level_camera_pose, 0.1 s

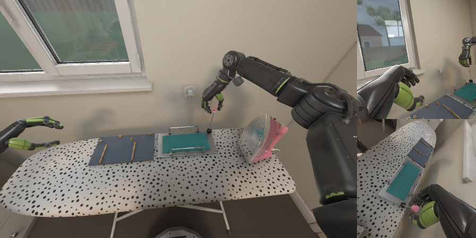R 171 392 486, 32 95 0, -95 32 -2, 27, tips 15 26 124, 21 68 125, 4 68 125, -13 68 122, -27 70 109. L -410 336 282, 64 63 44, -6 60 -79, 36, tips 15 -22 124, 21 -73 126, 4 -72 125, -13 -73 121, -28 -75 109. Base. Head -6 43. Camera 1433, 0 68 73, 100 0 0
R543598371532595500405532498027t500500500i500500500m500500500r500500500l500500500 L398584321564563544494560421036t500500500i500500500m500500500r500500500l500500500 B500500500 E500500

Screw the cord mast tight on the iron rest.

R543598372527595515418531452027 L397584321564563544494560421036i500501499 E499500
